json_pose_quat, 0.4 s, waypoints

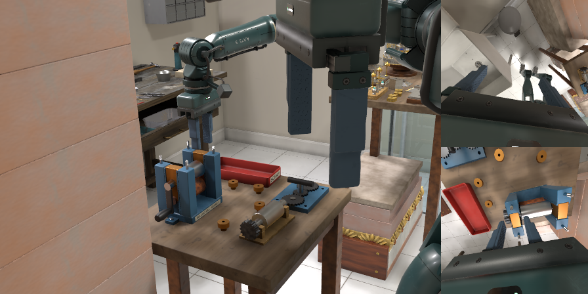R 499 -376 154, 0 0 -100, 63 78 0, 38. L 455 382 414, 0 0 -100, 0 -100 0, 110. Base. Camera 577 769 561, -10 -93 -35, -99 12 -4
{"right": {"position": [0.499, -0.376, 0.154], "rotation": [0.002, -0.334, -0.942, 0.000], "gripper": 0.038}, "left": {"position": [0.455, 0.382, 0.414], "rotation": [0.000, -1.000, 0.000, 0.000], "gripper": 0.110}, "base": [0.000, 0.000, 0.000]}

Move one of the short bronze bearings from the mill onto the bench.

{"right": {"position": [0.503, -0.378, 0.127], "rotation": [0.000, -0.336, -0.942, 0.001]}}
